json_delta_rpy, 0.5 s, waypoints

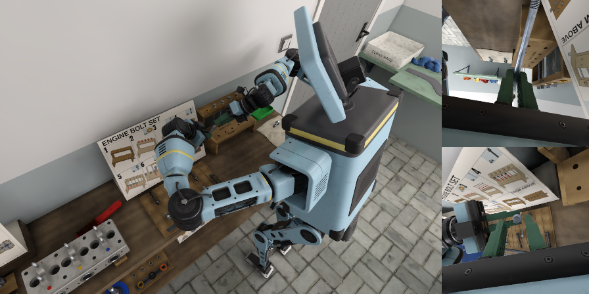R 414 176 264, 51 53 -68, -4 -78 -63, 30. L 433 225 209, -3 -77 -64, 99 -13 11, 9. Base. Camera -87 753 1002, 42 -50 -76, -71 -70 7

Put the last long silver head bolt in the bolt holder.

{"right": {"position": {"x": 6.3, "y": 11.8, "z": -18.0}, "rotation": {"roll": -0.1, "pitch": -0.1, "yaw": 0.1}}, "left": {"position": {"x": -0.2, "y": -0.1, "z": 0.7}, "rotation": {"roll": 0.0, "pitch": -0.1, "yaw": 0.0}, "grip": 0.00}, "base": {"forward": 0.0, "left": 0.2, "turn_left": 0.0}}
